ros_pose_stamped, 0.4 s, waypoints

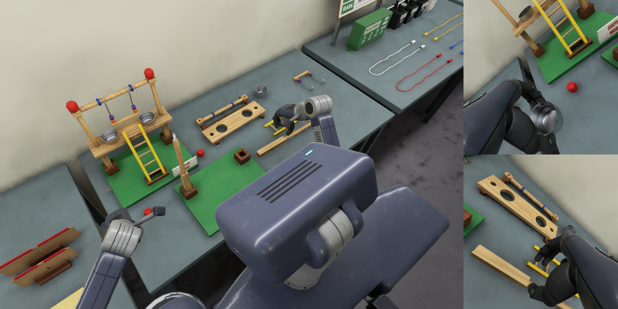R 475 -455 99, 0 -4 -100, 100 -2 0, 38, tips 15 20 124, 24 73 125, 6 73 126, -10 40 66, -21 39 60. L 434 203 129, 0 0 -100, -100 -1 0, 52, tips 15 -13 124, 23 -80 125, 7 -79 125, -10 -42 56, -22 -42 51. Base. Camera -3 152 951, 47 -35 -81, -60 -80 -1
right_pose: {position: {x: 0.4750, y: -0.4551, z: 0.0992}, orientation: {x: 0.713, y: 0.701, z: -0.012, w: 0.015}}
right_gripper: {position: 0.0382}
right_thumb: {thumb_x: 0.0147, thumb_y: 0.0200, thumb_z: 0.1241}
right_index: {index_x: 0.0238, index_y: 0.0729, index_z: 0.1253}
right_middle: {middle_x: 0.0059, middle_y: 0.0735, middle_z: 0.1256}
right_ring: {ring_x: -0.0097, ring_y: 0.0402, ring_z: 0.0660}
right_little: {little_x: -0.0214, little_y: 0.0391, little_z: 0.0597}
left_pose: {position: {x: 0.4335, y: 0.2032, z: 0.1292}, orientation: {x: 0.710, y: -0.704, z: -0.001, w: 0.000}}
left_gripper: {position: 0.0516}
left_thumb: {thumb_x: 0.0153, thumb_y: -0.0128, thumb_z: 0.1240}
left_index: {index_x: 0.0235, index_y: -0.0795, index_z: 0.1253}
left_middle: {middle_x: 0.0066, middle_y: -0.0792, middle_z: 0.1251}
left_ring: {ring_x: -0.0098, ring_y: -0.0424, ring_z: 0.0558}
left_little: {little_x: -0.0219, little_y: -0.0418, little_z: 0.0506}
base: {forward: 0.0000, left: 0.0000, turn_left: 0.000}

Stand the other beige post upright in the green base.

right_pose: {position: {x: 0.4782, y: -0.4655, z: 0.0682}, orientation: {x: 0.719, y: 0.695, z: 0.001, w: 0.000}}
right_thumb: {thumb_x: 0.0148, thumb_y: 0.0200, thumb_z: 0.1241}
right_middle: {middle_x: 0.0059, middle_y: 0.0733, middle_z: 0.1255}
right_little: {little_x: -0.0211, little_y: 0.0392, little_z: 0.0591}
left_pose: {position: {x: 0.4336, y: 0.2044, z: 0.1292}, orientation: {x: 0.712, y: -0.702, z: 0.002, w: -0.005}}
left_gripper: {position: 0.0375}
left_thumb: {thumb_x: 0.0160, thumb_y: -0.0269, thumb_z: 0.1230}
left_index: {index_x: 0.0226, index_y: -0.0718, index_z: 0.1244}
left_middle: {middle_x: 0.0066, middle_y: -0.0732, middle_z: 0.1240}
left_ring: {ring_x: -0.0099, ring_y: -0.0426, ring_z: 0.0557}
left_little: {little_x: -0.0213, little_y: -0.0414, little_z: 0.0509}
base: {forward: -0.0003, left: -0.0007, turn_left: 0.001}
